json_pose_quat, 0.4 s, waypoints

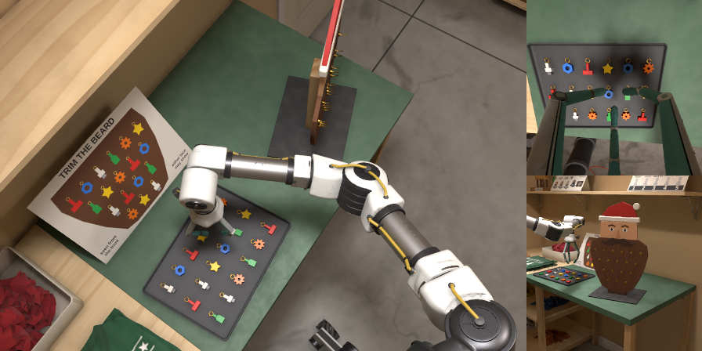R 596 -30 115, 0 1 -100, -18 -98 0, 37, tips 0 -25 199, 21 12 200, -21 12 200. Base. Camera 195 87 1415, 31 -23 -93, -66 -75 -3
{"arm": {"position": [0.596, -0.030, 0.115], "rotation": [0.003, -0.996, 0.090, 0.001], "gripper": 0.037, "thumb": [0.000, -0.025, 0.199], "index": [0.021, 0.012, 0.200], "middle": [-0.021, 0.012, 0.200]}, "base": [0.000, 0.000, 0.000]}

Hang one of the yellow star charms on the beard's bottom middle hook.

{"arm": {"position": [0.675, -0.104, 0.042], "rotation": [-0.002, -0.991, 0.136, -0.001], "gripper": 0.038, "thumb": [0.000, -0.026, 0.200], "index": [0.022, 0.012, 0.200], "middle": [-0.022, 0.012, 0.200]}}
